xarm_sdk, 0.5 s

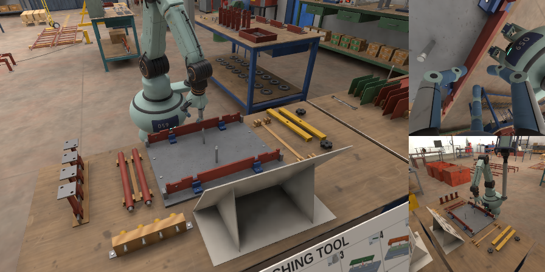R 268 107 110, -31 -1 -95, -95 -1 32, 43, tips 0 -29 146, 26 15 147, -26 15 146. Base. Camera 1174 -179 676, -77 27 -58, 36 93 -4
arm.set_servo_cartesian([267.8, 107.3, 109.8, 161.6, -0.5, -89.3])
arm.set_gripper_position(260)
arm.move_thumb(0.0, -29.5, 146.3)
arm.move_index(25.9, 15.0, 146.6)
arm.move_middle(-25.8, 14.5, 146.5)
base.move(0.0, 0.0, 0.0)

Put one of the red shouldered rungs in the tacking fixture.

arm.set_servo_cartesian([282.7, 78.0, 110.0, 162.5, -1.6, -93.9])
arm.set_gripper_position(502)
arm.move_thumb(0.0, -50.3, 146.4)
arm.move_index(42.7, 24.7, 146.6)
arm.move_middle(-42.6, 24.2, 146.5)
